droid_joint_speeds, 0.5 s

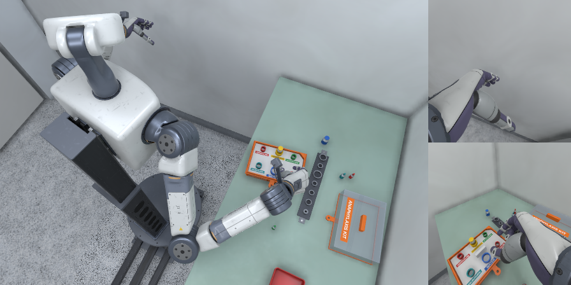R joints -41 24 71 127 76 -70 30, 286 -519 197, 45 44 -77, 70 -71 1, 17, tips 16 24 124, 15 69 125, 6 43 74, -10 40 66, -21 40 59. L joints -1 21 19 139 27 -83 66, 483 306 232, 53 -52 -67, -70 -71 0, 96, tips 15 12 123, 21 -106 124, 4 -106 125, -13 -107 122, -28 -104 102. Torso joints 778. Base. Camera -174 -555 1171, 36 29 -89, 59 -81 -2

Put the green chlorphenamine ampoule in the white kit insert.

[0.00, 0.00, -0.01, 0.00, -0.01, 0.00, 0.01, 0.83, 0.000, 0.000, 0.000, 0.000, 0.000, 0.000, 0.000, 0.000, 0.000, 0.000, 0.000, 0.000, 0.000, 0.000, 0.000, 0.00, 0.00, 0.00, -0.01, 0.00, 0.00, 0.00, 0.00, 0.000, 0.000, 0.000, 0.000, 0.000, 0.000, 0.000, 0.000, 0.000, 0.000, 0.000, 0.000, 0.000, 0.000, 0.000, 0.000, -0.034, -0.007, -0.514]
